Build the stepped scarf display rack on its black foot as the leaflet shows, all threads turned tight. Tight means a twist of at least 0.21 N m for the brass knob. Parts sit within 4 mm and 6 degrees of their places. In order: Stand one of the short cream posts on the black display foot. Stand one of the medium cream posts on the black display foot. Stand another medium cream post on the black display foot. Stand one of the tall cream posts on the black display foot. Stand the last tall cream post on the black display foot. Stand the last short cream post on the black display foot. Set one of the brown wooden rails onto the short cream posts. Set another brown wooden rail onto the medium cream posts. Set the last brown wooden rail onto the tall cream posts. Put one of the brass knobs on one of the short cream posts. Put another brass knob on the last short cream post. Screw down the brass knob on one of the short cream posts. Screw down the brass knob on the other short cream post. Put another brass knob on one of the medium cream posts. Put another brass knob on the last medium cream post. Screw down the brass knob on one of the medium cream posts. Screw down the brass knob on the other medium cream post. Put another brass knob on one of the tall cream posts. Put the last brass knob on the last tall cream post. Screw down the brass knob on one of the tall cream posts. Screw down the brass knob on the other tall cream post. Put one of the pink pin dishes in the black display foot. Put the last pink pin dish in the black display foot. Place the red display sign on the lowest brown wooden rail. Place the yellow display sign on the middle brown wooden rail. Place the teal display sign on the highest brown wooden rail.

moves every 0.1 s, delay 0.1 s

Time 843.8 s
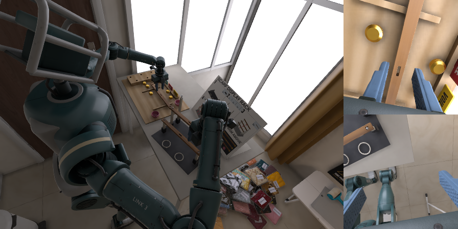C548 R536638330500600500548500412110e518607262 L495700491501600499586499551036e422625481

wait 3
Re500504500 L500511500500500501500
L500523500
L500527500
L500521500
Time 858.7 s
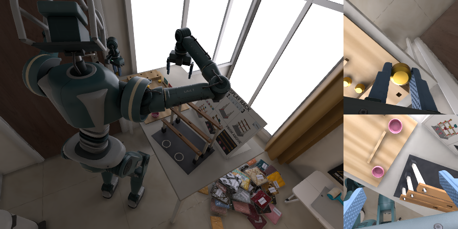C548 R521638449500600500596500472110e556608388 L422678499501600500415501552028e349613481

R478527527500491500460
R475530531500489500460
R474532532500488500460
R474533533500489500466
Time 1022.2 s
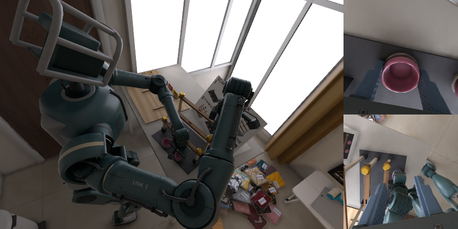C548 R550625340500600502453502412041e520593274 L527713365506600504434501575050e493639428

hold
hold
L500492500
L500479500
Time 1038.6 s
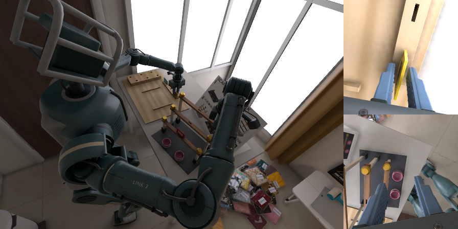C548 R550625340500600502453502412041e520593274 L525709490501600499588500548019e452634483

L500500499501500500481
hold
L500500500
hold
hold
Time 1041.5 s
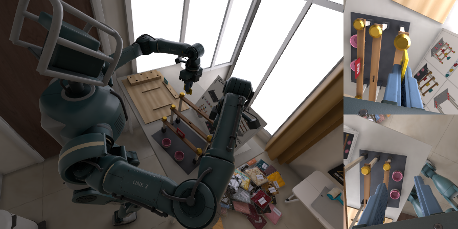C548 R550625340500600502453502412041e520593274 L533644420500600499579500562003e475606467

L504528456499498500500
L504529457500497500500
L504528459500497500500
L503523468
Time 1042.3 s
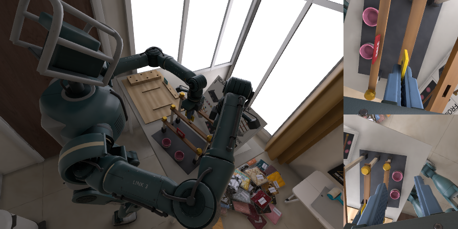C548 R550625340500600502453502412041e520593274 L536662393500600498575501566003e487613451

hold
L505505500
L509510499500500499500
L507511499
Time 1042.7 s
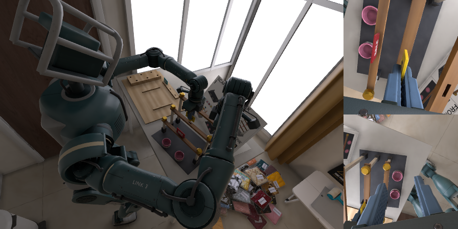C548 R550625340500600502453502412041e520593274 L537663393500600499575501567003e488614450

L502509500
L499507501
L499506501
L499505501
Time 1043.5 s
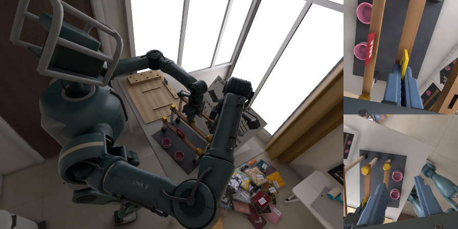C548 R550625340500600502453502412041e520593274 L538668393501600499575500566003e488617450

hold
hold
L500504500
L500507500501500500516
L500506500
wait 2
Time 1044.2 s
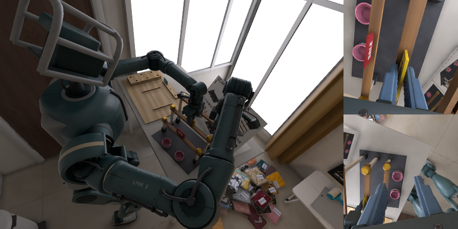C548 R550625340500600502453502412041e520593274 L538670393500600499575500566015e488618449

L500497500
L500485500
L500472502
L497466512500501500500
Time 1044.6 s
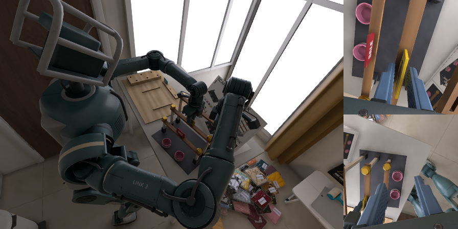C548 R550625340500600502453502412041e520593274 L538668393501600499575500566019e488616449

L494466524
L492471536499502500500
L490477544500503500500
L488481548500503501500
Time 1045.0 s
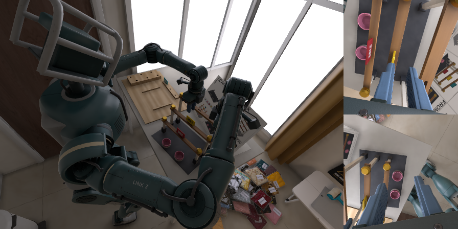C548 R550625340500600502453502412041e520593274 L536654402501600499576500565019e484610456

L488485550500502501500
L488490551500502500500
L488495551500503500500
L488503550
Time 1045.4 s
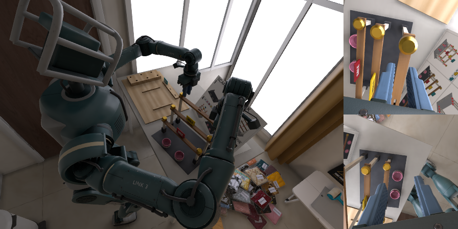C548 R550625340500600502453502412041e520593274 L531647424501600499578500562019e472608470

L488512550501502501500
L488519548501503501500
L489523547
L489524546500502500500
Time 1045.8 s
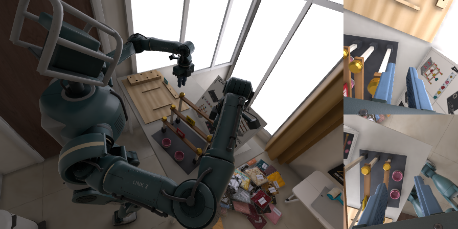C548 R550625340500600502453502412041e520593274 L525651445501600499581500559019e460612480

L489525546500502500500e472509515
L489526546500502500500e475506512
L489526546500502500500e478509510
L489525546500503500500e480509508
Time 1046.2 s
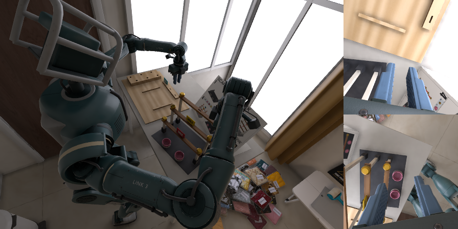C548 R550625340500600502453502412041e520593274 L520662465501600499582500557019e448616486

L490525545
L489526545501502500500
L489526545501502500500
L489525546501502500500
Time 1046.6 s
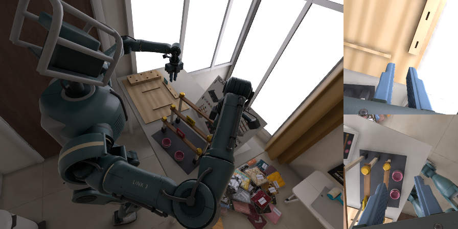C548 R550625340500600502453502412041e520593274 L516674485500600499584500554019e440620489

L489525546500502500500
L489525545500503499500
L489525545
L489524545501502500500
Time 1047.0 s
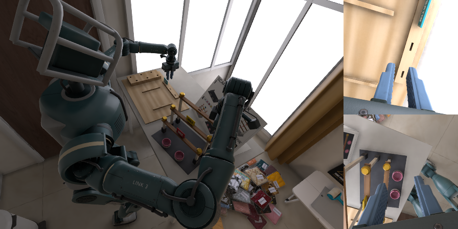C548 R550625340500600502453502412041e520593274 L511685505501600499586500551019e437624490

L490524543501502500500
L493519533501502500500
L495513524
L498506511
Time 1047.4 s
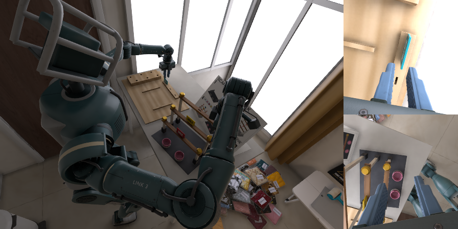C548 R550625340500600502453502412041e520593274 L506695523501600499588500548019e440628489

L499501503
hold
hold
L501509500
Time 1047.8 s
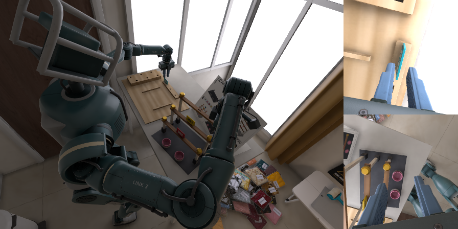C548 R550625340500600502453502412041e520593274 L505696526501600500588499548019e441628488

L501517500499501500500
L500522499
L500521500
L500518500
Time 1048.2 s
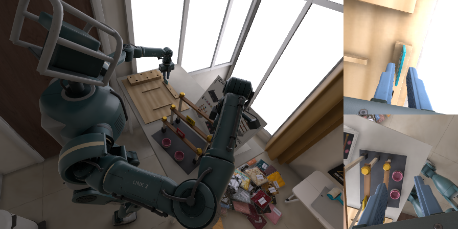C548 R550625340500600502453502412041e520593274 L506702526501600499588500547019e443631487

L500514499
L500508500
hold
hold
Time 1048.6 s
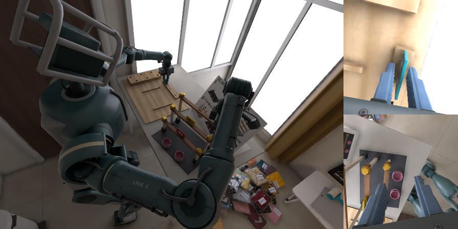C548 R550625340500600502453502412041e520593274 L506709526501600499588500547019e445634486

L500500500500500500481
hold
hold
hold
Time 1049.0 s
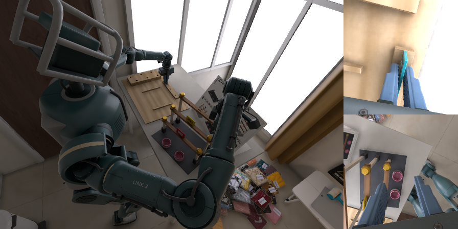C548 R550625340500600502453502412041e520593274 L506709526501600499588500547005e445634486

hold
hold
L500489500
L500480499
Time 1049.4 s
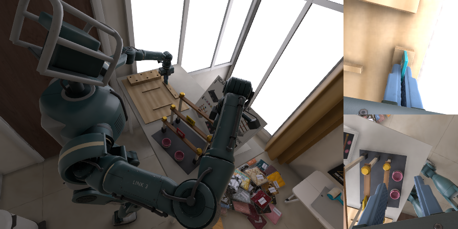C548 R550625340500600502453502412041e520593274 L506708526501600499588500547003e445634486

L501481497
L503486493500499500500
L507482479500498500500
L511475465500498500500
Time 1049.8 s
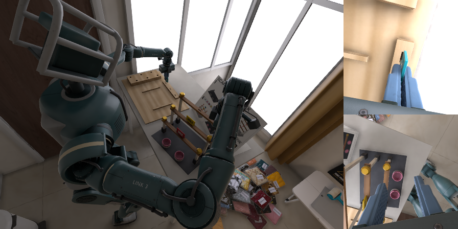C548 R550625340500600502453502412041e520593274 L507700523501600499588500548003e442631488

L515473456500498500500
L516474454499497500500e499488501
L516474452499497501500e505487500
L516475452499498501500
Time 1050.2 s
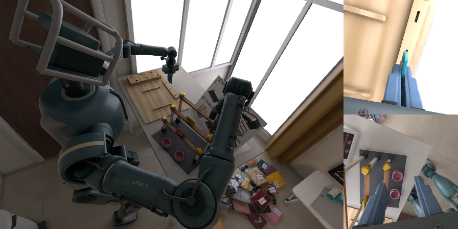C548 R550625340500600502453502412041e520592274 L513688504501600499586499551003e439626489

L516474452500498500500
L516473452500497500500
L516474453499497500500
L517474453499498500500
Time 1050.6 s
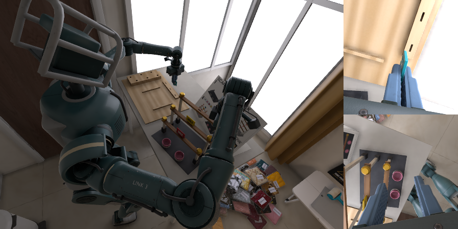C548 R550625340500600502453502412041e520593275 L520677483501600500584500554003e444622488

L516474452500498500500
L516474452500497500500
L516474453500497501500
L516474453500497501500
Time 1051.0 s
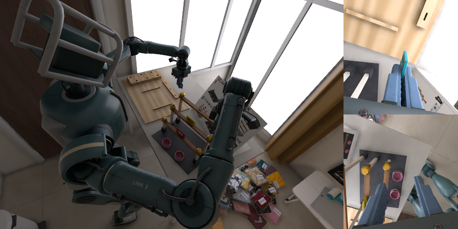C548 R550625340500600502453502412041e520593275 L527666463501600499582500558003e453618484

L516474452499497500500
L516475453
L516475453500498500500
L517477452500497500500
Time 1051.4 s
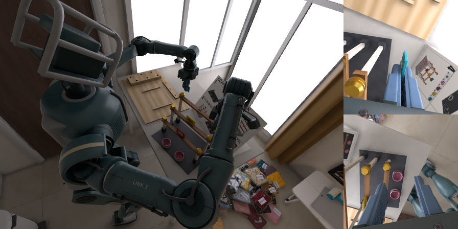C548 R550625340500600502453502412041e520593275 L534654442500600499580501561003e466613476

L517482450500497499500
L517487449500497500500
L518491447500497500500
L518495448500497499500e525491462
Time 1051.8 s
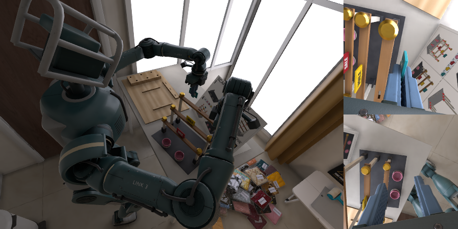C548 R550625340500600502453502412041e520593275 L542647420499600499577501564003e478609463

L515500456500498499500
L511503467
L506504482500499500500
L502501494
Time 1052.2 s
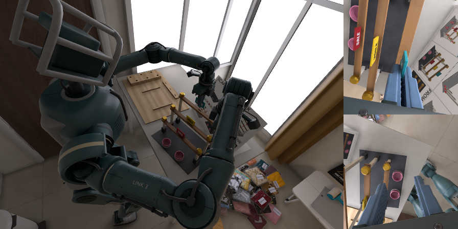C548 R550625340500600502453502412041e520593274 L547647403500600499575501566003e488606448

hold
hold
L503504500499501499500
L506509500499501498500
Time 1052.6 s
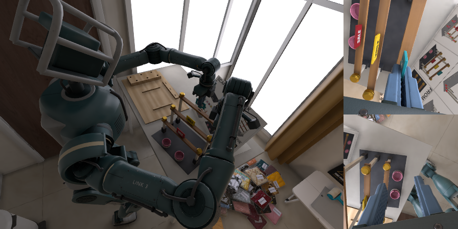C548 R550625340500600502453502412041e520593274 L548647403500600499575500567003e488606447

L504510501
L501508501
L499506501
L498505501
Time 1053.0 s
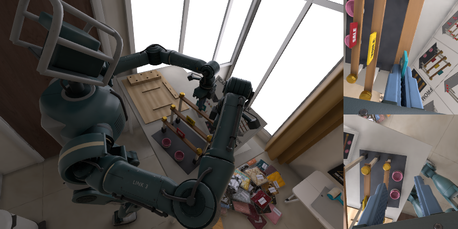C548 R550625340500600502453502412041e520593274 L549651403502600498575500566003e488608447

L499505501
L500505500
hold
L500501500
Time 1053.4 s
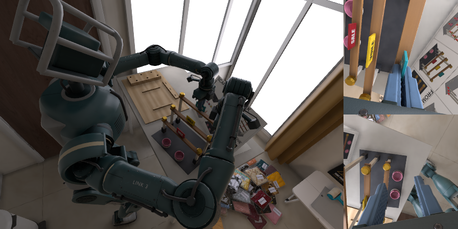C548 R550625340500600502453502412041e520593274 L549653403502600498575500566003e488609448

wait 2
L500504500
L500507500500501500516
L500506500
hold
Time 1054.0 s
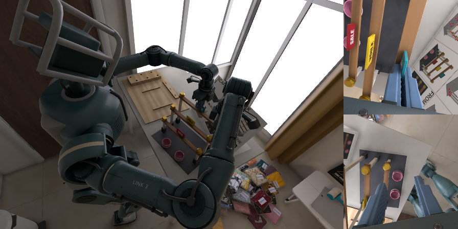C548 R550625340500600502453502412041e520593274 L549655403502600499575500566006e488610448

hold
L500498500
L500488500
L500476500
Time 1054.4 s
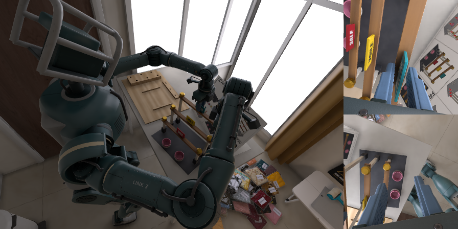C548 R550625340500600502453502412041e520593274 L549655403502600498576500565019e488610448

L498467497
L495463493
L491463487
L487464482
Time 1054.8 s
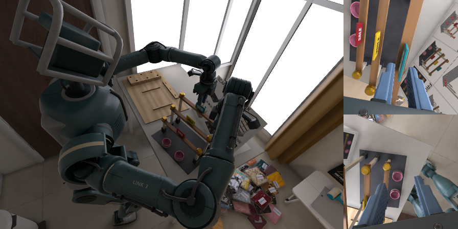C548 R550625340500600502453502412041e520593274 L548642402502600498576500565019e488604446

L484466478500499501500e497472488
L484469477e495469487
L487475482500500501500e494473489
L491484488e496483492
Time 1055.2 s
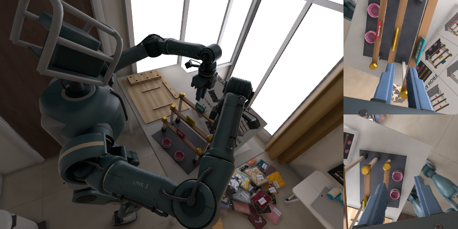C548 R550625340500600502453502412041e520593274 L542628393501600499575500566019e487593441

L495492494
hold
L500500500
hold
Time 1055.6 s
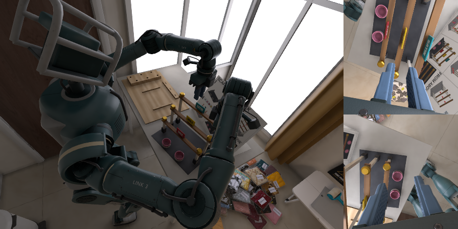C548 R550625340500600502453502412041e520593274 L539623389500600499575501566019e486588439

hold
hold
hold
hold
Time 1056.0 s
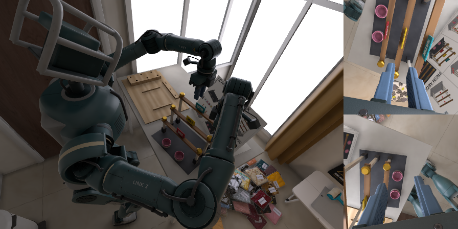C548 R550625340500600502453502412041e520593274 L539623389500600499575501566019e486589439

hold
hold
hold
hold
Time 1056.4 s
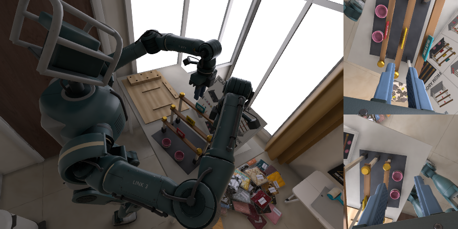C548 R550625340500600502453502412041e520593274 L539623389500600499575501566019e486589439

done
